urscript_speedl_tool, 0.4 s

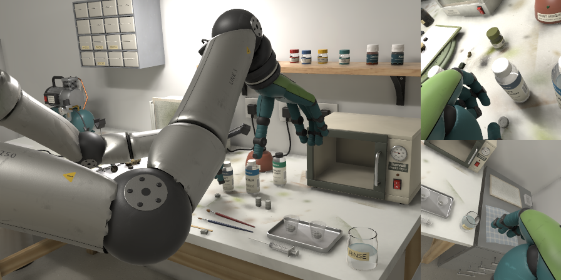R 112 227 754, 0 100 0, 81 0 59, 96, tips 15 -12 123, 21 106 124, 4 106 125, -13 107 122, -28 104 102. L -10 497 1297, 12 99 6, 32 1 -95, 14, tips 17 -27 106, 17 -68 108, 6 -43 75, -10 -40 66, -22 -39 59. Camera 548, -2 27 96, 100 6 0

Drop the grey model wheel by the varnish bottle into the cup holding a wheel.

speedl(in_tool([0.000, 0.000, 0.000, 0.00, 0.00, 0.00]), a=5) # right
rq_move(0) # right
set_thumb([0.000, 0.000, 0.000]) # right
set_index([0.000, 0.000, 0.000]) # right
set_middle([0.000, 0.000, 0.000]) # right
set_ring([0.000, 0.000, 0.000]) # right
set_little([0.000, 0.000, 0.000]) # right
speedl(in_tool([-0.013, -0.004, 0.083, 0.00, 0.00, 0.00]), a=5) # left
rq_move(219) # left
set_thumb([0.000, 0.000, 0.000]) # left
set_index([0.000, 0.000, 0.000]) # left
set_middle([0.000, 0.000, 0.000]) # left
set_ring([0.000, 0.000, 0.000]) # left
set_little([0.000, 0.000, 0.000]) # left
